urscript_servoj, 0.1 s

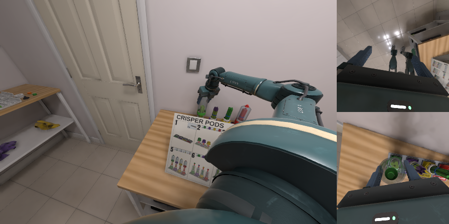R joints 49 90 -50 80 -96 70 18, 423 -644 198, 29 -16 -94, -45 -89 1, 59. L joints 129 42 -111 89 117 -97 43, 473 236 385, 0 0 -100, 0 -100 0, 110. Torso joints 427. Base. Head -41 36. Camera 95 -58 570, 61 -53 -58, -66 -75 0
servoj([0.8575, 1.5709, -0.8801, 1.3965, -1.6776, 1.2252, 0.3069]) # right
rq_move(119) # right
servoj([2.2442, 0.7410, -1.9353, 1.5492, 2.0504, -1.6959, 0.7479]) # left
rq_move(0) # left
set_torso([0.427])
set_base([0.000, 0.000, 0.0000])
set_head([-0.7160, 0.6247])

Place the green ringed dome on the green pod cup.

servoj([0.8256, 1.5667, -0.9055, 1.3922, -1.6724, 1.1667, 0.3126]) # right
rq_move(130) # right
set_base([0.000, 0.000, -0.0001])
set_head([-0.7183, 0.6246])
